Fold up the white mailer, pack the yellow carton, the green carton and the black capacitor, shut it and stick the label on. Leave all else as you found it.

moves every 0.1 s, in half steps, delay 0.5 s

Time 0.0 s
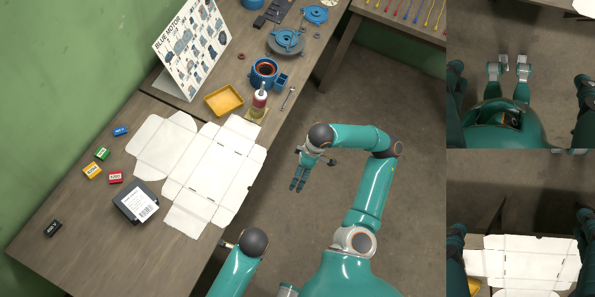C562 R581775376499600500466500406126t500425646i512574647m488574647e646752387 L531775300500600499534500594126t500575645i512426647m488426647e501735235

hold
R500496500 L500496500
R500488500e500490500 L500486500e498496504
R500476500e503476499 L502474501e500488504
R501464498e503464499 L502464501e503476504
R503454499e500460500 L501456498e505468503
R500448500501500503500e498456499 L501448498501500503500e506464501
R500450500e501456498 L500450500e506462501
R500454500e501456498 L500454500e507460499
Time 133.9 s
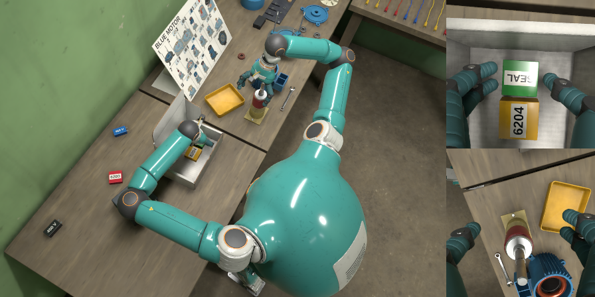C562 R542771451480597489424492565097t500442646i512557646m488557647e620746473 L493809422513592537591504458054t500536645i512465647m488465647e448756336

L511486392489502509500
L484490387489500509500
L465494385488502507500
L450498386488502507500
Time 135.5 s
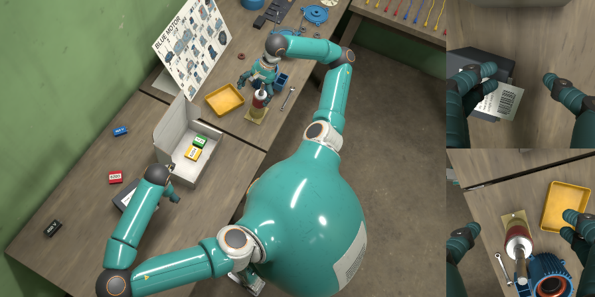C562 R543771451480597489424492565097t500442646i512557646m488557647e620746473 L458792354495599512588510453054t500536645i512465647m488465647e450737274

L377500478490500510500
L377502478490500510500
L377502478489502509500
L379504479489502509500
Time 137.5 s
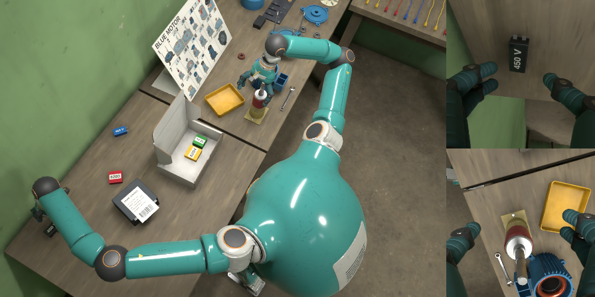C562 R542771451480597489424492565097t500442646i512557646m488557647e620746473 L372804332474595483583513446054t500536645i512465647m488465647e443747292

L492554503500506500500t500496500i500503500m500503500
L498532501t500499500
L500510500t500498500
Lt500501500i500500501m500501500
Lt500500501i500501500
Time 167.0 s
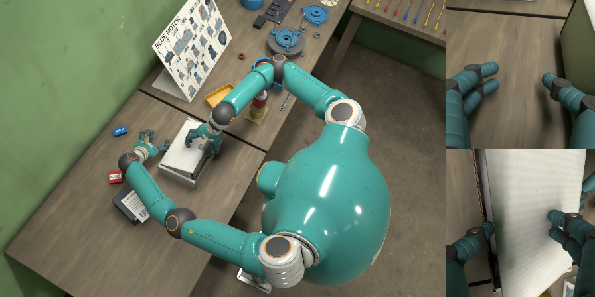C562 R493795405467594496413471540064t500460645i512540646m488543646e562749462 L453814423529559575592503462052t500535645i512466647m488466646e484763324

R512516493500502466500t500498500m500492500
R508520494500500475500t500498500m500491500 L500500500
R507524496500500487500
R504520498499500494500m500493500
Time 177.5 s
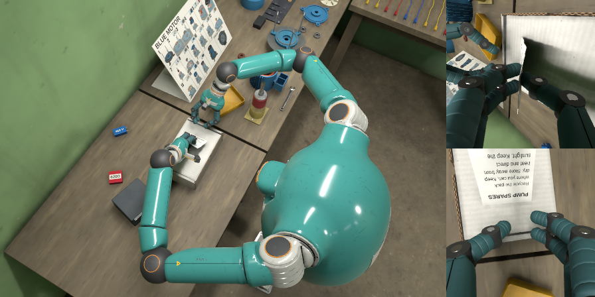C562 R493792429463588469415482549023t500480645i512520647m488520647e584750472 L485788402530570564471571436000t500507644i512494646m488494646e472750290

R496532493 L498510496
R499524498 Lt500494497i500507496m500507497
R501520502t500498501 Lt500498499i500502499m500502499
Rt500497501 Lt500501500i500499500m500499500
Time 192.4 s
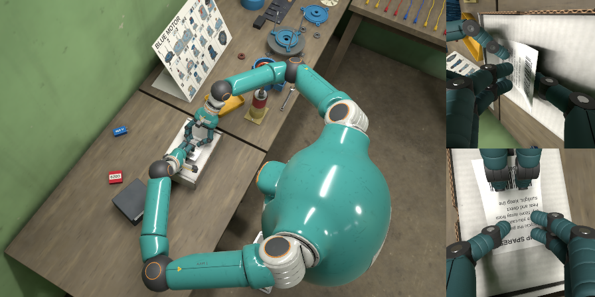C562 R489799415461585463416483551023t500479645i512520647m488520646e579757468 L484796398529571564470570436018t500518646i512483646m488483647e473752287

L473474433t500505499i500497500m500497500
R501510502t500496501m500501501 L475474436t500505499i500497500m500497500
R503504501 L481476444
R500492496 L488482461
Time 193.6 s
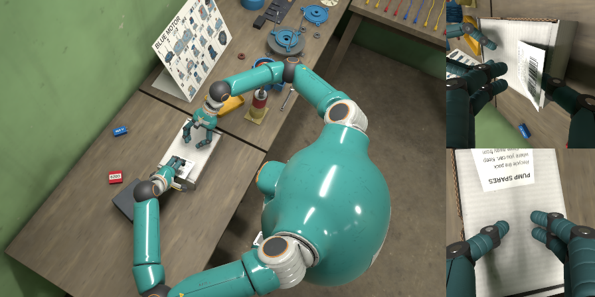C562 R487796411461585463416483551025t500478646i512520647m488521648e575757467 L476787378529571564470571436033t500527645i512477646m488477647e475746267

hold
R498510501
R498506501
R497494495m500499500
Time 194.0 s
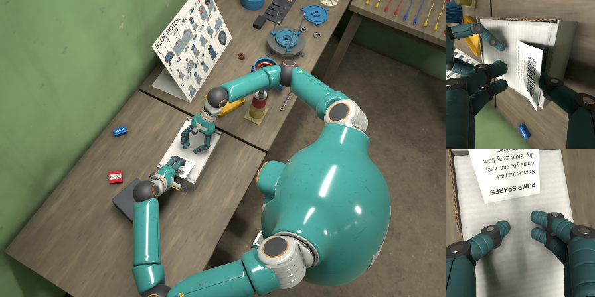C562 R486799408461585463416483551024t500479646i512520647m488520647e574759465 L476787378529571564470570436031t500525646i512477646m488477647e475746267

R494482485
R489478474
R487490468
R487508468e476500485
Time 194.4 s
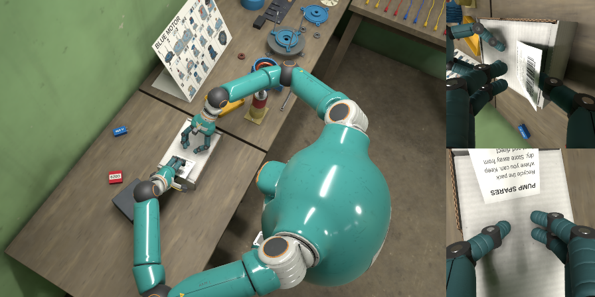C562 R486799408461585463416483551024t500479645i512520647m488520646e573759465 L476788378529571564470570436031t500525646i512477646m488477647e475746267

R489520474
R492522486
R498520496
R501514502
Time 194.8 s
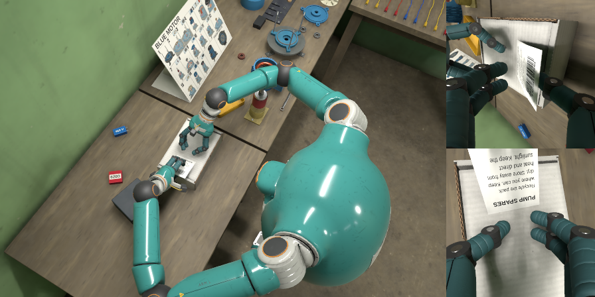C562 R484796403462585463416484551024t500479646i512520647m488520646e569758463 L476787378529571564470570436031t500525646i512477646m488477647e475746267

hold
Lt500500499
hold
hold
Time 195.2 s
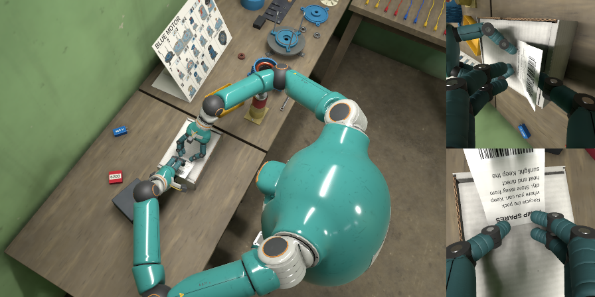C562 R482799399461585463416483551023t500480645i512520647m488520646e567759461 L476787378529571564470570436031t500524646i512477646m488477647e475746267

hold
Rt500498501
hold
Rt500497501m500500501
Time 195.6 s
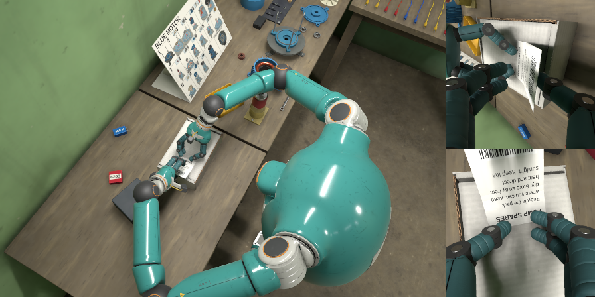C562 R482799399461584463415483551023t500480645i512520647m488520646e567759461 L476787378529571564470570436031t500524645i512477646m488477647e475746267

L497498499t500500501
hold
Rt500497501
L498500501
hold
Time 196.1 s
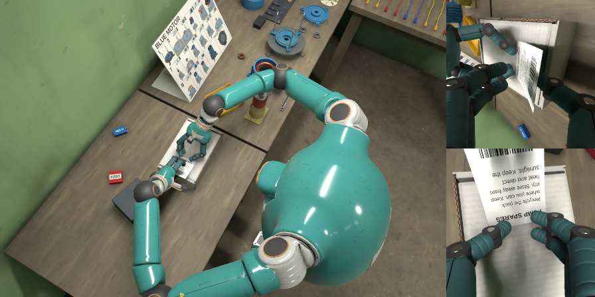C562 R482799399461584463415483551023t500480645i512520647m488520646e567759461 L476787378529571564470570436031t500524645i512477646m488477647e475746267

R500504500t500497501m500501501
R500486500
R506472515t500497501m500502500 L499496503
R517468541502500499500t500499500m500501500 L504488507
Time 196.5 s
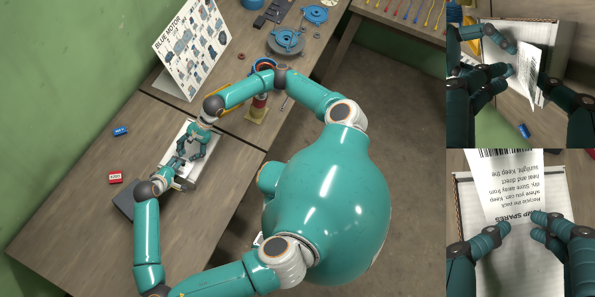C562 R482799399461584463416483551023t500480645i512520647m488519647e567759461 L476787378529571564470570436031t500525646i512477646m488477647e475746267

R529476562502500499500t500502500m500500499 L509484518499500498500
R533486573503500501500 L512480530499502498500
R532492581 L513480541499502498500e487490539
R532498581502498499500 L516484546501502497500e488492545
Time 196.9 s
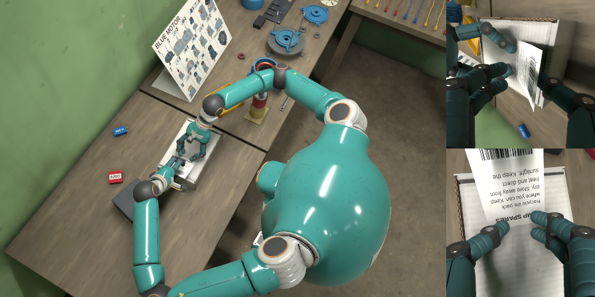C562 R483796400461585464416483551026t500477646i512520647m488520647e567758462 L476787378529571564470571436031t500525646i512477646m488477647e475746267

R532500581502498499500 L517490548501502497500
R531502579503500501500 L517496548499504498500
R525504564503500501500 L515500549
R514502538 L516500551499502498500
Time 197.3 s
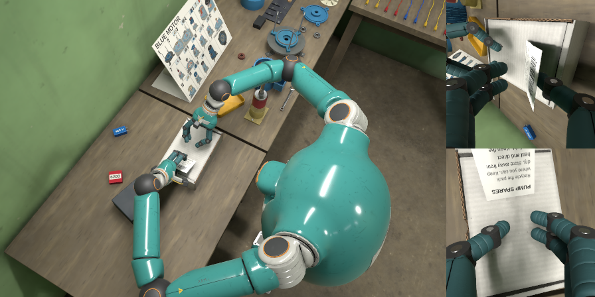C562 R489792416461585465416482551024t500479646i512520647m488520646e578753469 L478783384531571563470570436031t500525646i512477646m488477647e473744273

R505502513502500499500 L517500548t500500499
L517502548501502497500
L511502537501502497500
R500500500 L505502518
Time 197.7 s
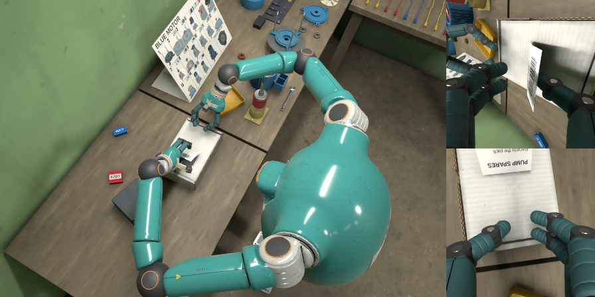C562 R496792432461586466415481550024t500479646i512520647m488520646e589750474 L482781394533571563470571436031t500525646i512477646m488477647e471745284

L502500504
hold
Lt500500501
hold
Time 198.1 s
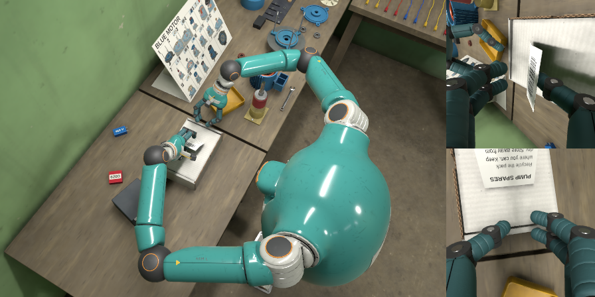C562 R497792434462586467415481550024t500479646i512520647m488520646e590750474 L485781404535570562470571436031t500524645i512477646m488477647e471746294

hold
L500502500
hold
hold
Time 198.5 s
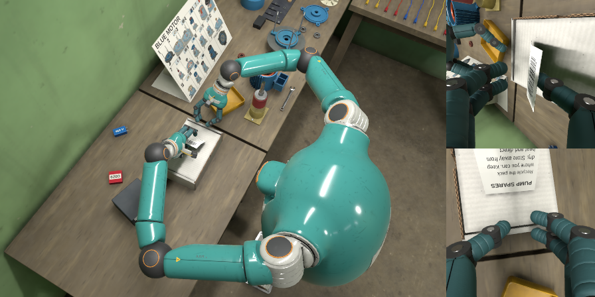C562 R497792434462586467415481549024t500479646i512520647m488520646e590750474 L485781405535570562470571436031t500525645i512477646m488477647e471746294

hold
L498510492493500504500
L495518487485500506500
L494522489481500508500
R498502496 L495524491481500508500
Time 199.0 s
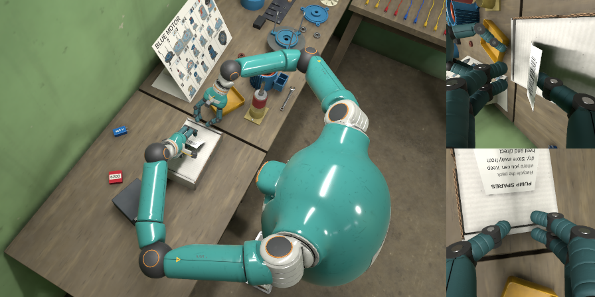C562 R497792434462586467415481550024t500479646i512520647m488520646e590750474 L485781405535570562470571436031t500525646i512477646m488477647e471746294

R492508481496500502500 L496526493481500508500
R486512465493502504500 L497526495481500510500
R483514455493502504500 L499528498481500510500e498480530
R480514454493502504500 L501528502481500508500t500500499
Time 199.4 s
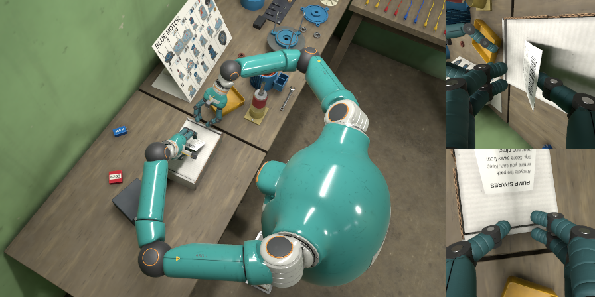C562 R497792434462586467415481550024t500479646i512520647m488520646e590750474 L484785403533576556468564431031t500525646i512477646m488477647e471744296

R480516454490502503500 L501524502483500507500
R481516456492502502500 L501518502488500507500
R485516463495502503500
R489518476
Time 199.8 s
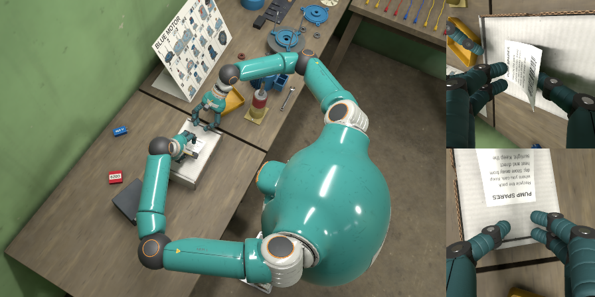C562 R494794427460584464416481551024t500479646i512520647m488520646e588753472 L484791401527586544464552422031t500525646i512477646m488477647e470741301

R496520488498500501500e498506496 L500500500
R498520496t500499500 Lt500500501
hold
R500518500
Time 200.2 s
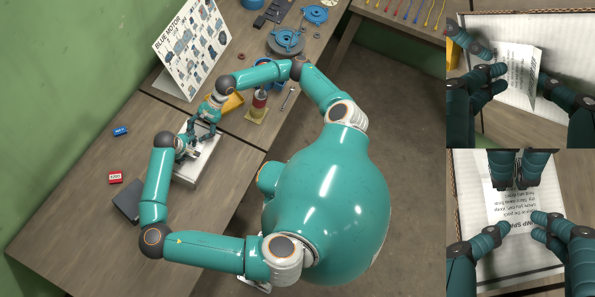C562 R490798418457581460417482553024t500479646i512520647m488520646e583758469 L484795401524590536462543418031t500524645i512477646m488477647e471739305

Rm500500501
Rt500497501
hold
Rm500500502
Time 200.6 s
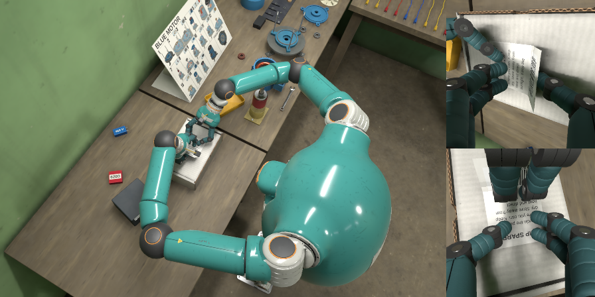C562 R489799416456580459417482553022t500480645i512520647m488520646e583758469 L484795401523590536462543418031t500525645i512477646m488477647e471739306

R502518499t500497501 Lt500499499
R502522499
R502528499t500497501
Rm500501502 L497502499
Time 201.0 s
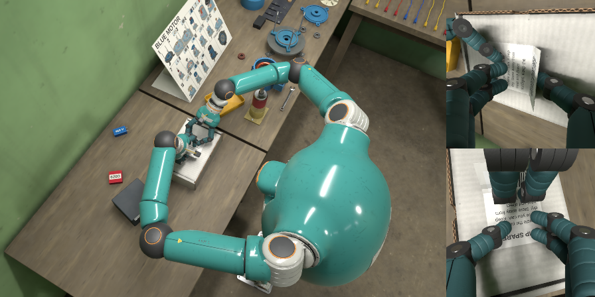C562 R489799416456580460417482553022t500480645i512520647m488520646e583759469 L484795401524590536462543418032t500525646i512477646m488477647e471740306

Rt500496502 L496504497t500498499
L496504497
Rm500502502 L495504496
L494502494
L494502492
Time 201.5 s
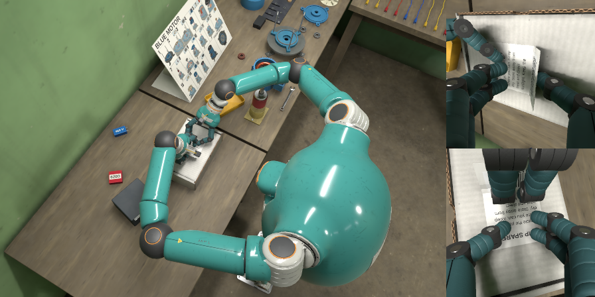C562 R489799416455580460418481553023t500480645i512520647m488519646e583759469 L484795401524590536462543418032t500526646i512477646m488477647e471740305

L493500490
Rm500502503 L493498490
R502530499 L494496492
Rt500495503m500503503
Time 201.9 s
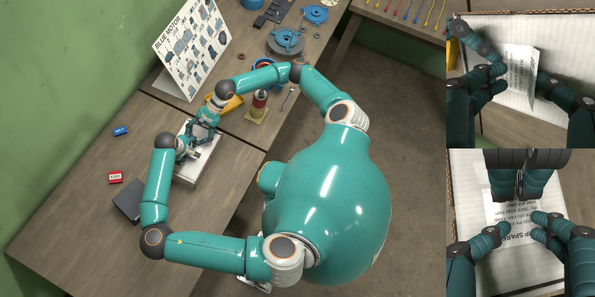C562 R489799416455580460418481553023t500480645i512520647m488519646e583759469 L484796400524590536462543418030t500524645i512477646m488477647e471740304

hold
Rt500495502
hold
Rt500494502m500504502
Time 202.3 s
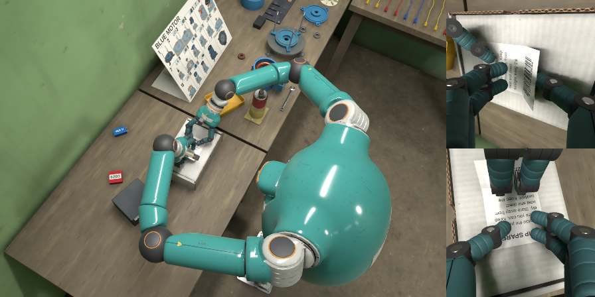C562 R489799416455580460418481553023t500480645i512520647m488519646e583759469 L483796398523590536462543418030t500524645i512477646m488477647e470740303

L495500503
hold
Rt500494502 L495500503
Rt500493502
hold
Rm500505502
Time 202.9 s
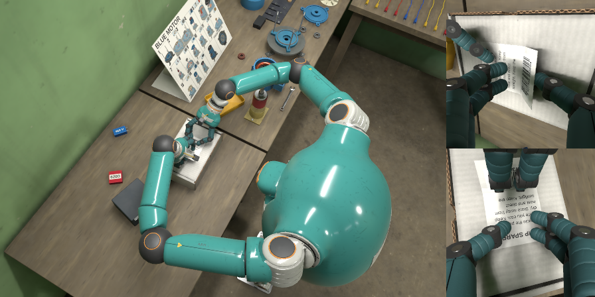C562 R489799416455580460418481553022t500480646i512520647m488519647e583759469 L483796398523590536462543418030t500524645i512477646m488477647e470740303

L494500494t500502500i500499500m500499500
L488498482
L485494472499498498500t500504500i500497500m500496500
Rt500492502 L484488470499496498500m500497500
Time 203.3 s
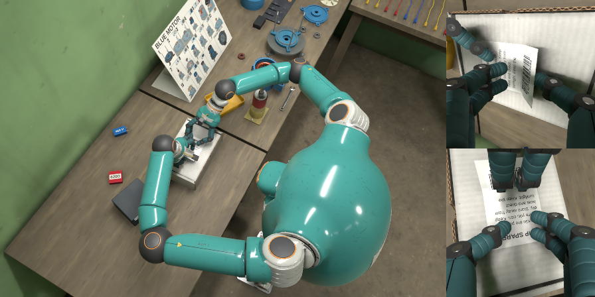C562 R489799416455580460418481553022t500480646i512520647m488519647e583759469 L482796398523590536462543418030t500524645i512477646m488477647e470740303

Rm500505502 L486474465499492498500t500505500i500495500m500495500
L492454455497484495500
Rt500492502m500506502 L494448442496478493500t500505500i500494500m500495500
L498454433497476495500i500496500e502462428
L501466427496478493500t500505500i500495500m500495500e506464422
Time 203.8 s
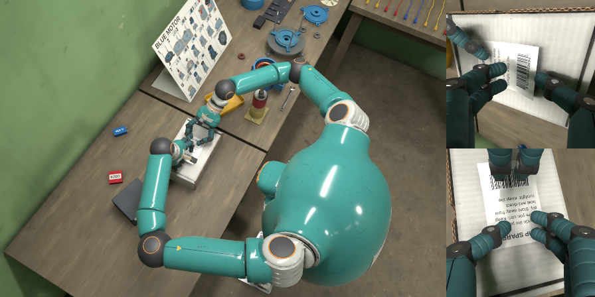C562 R489799416455580460418481553022t500480645i512520647m488519646e583759469 L481795394524590536463543418035t500527645i512475646m488475647e470739297

L501470422496478493500
Rt500491503m500506503 L504480418496478493500t500505500i500495500m500494500
Rm500506503 L504482418497478495500m500496500
L506488418498476492500t500503500i500496500m500496500
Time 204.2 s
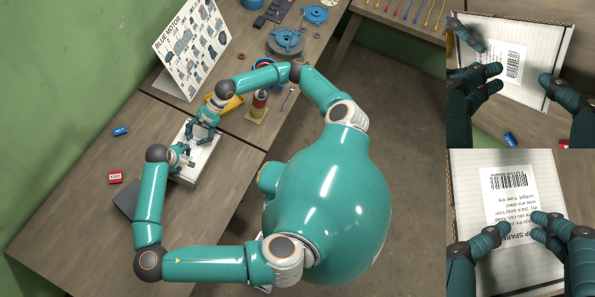C562 R489799416455580460418481553023t500480645i512520647m488519646e583759469 L479785383521590538475542413045t500531645i512470646m488470647e469733284

L507490419498476492500i500498500m500498500
Rm500507503 L504496436497482495500
Rt500490503 L502500470498492496500
hold
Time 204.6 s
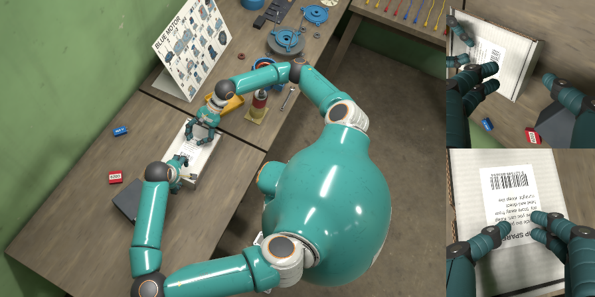C562 R489799416456580460418481553023t500480645i512520647m488519646e583759469 L480779366518590539492541409054t500536645i512465646m488465647e473727266

hold
hold
hold
R502512499m500508503
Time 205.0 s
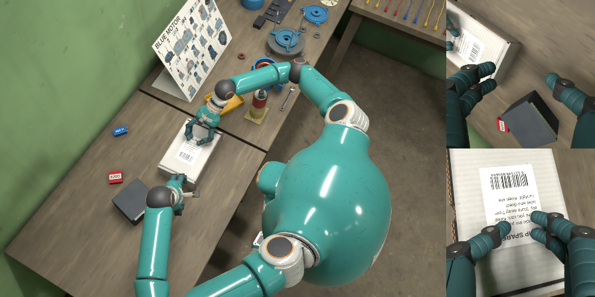C562 R489799416455580460418481553023t500480645i512520647m488519646e583759469 L482777350516590541507540409058t500538645i512463646m488463647e480722252

R501496497
R495484487m500507503
R491478475t500495501m500499500
R488486465t500505499m500495498
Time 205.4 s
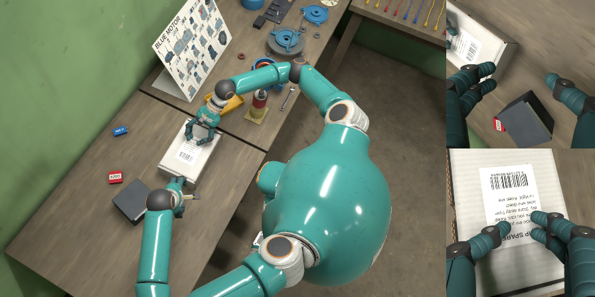C562 R489799416455580460418481553023t500480645i512520647m488519646e583759469 L482777350516590541508540409058t500538645i512463646m488463647e480722252

R489504463t500508498m500494498 L500502500
R492518472m500496498
R494528485
R498528492t500502499
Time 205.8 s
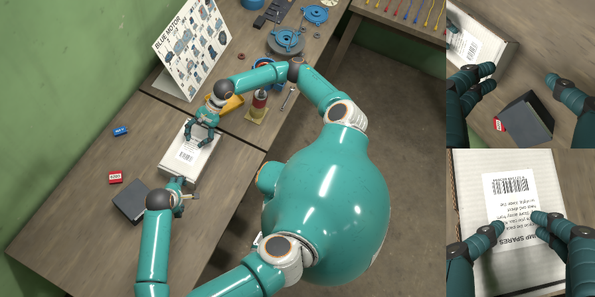C562 R488796414457581460417482553035t500471648i512520647m488526649e580758469 L482777351516590541507540409058t500538645i512463646m488463647e480722252

R503528496
R504530500
R498502505500500500500 L498500508
hold
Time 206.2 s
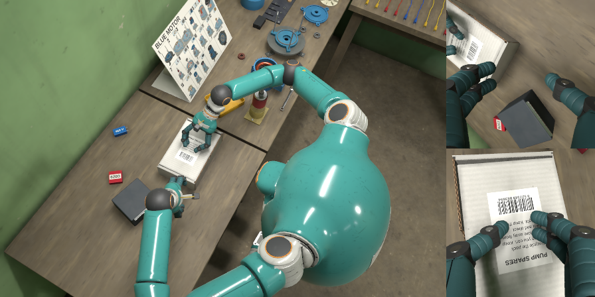C562 R486797408456581460417482553025t500478646i512520647m488521647e577759466 L482777351516590541507540409058t500538645i512463646m488463647e480722252

R501502502499500498500
hold
hold
R499504503500500500500
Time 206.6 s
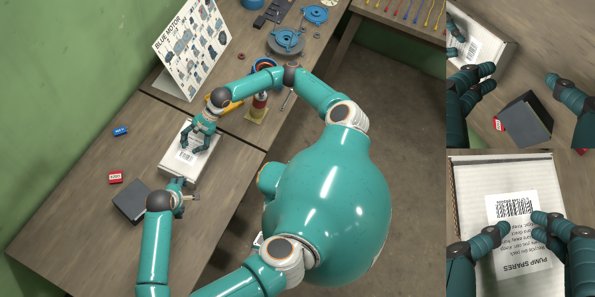C562 R485797407455580461418480553024t500479645i512520647m488520647e576760466 L482777350516590541508540409058t500538645i512463646m488463647e480722253

Re500488504
Re499480507
hold
hold
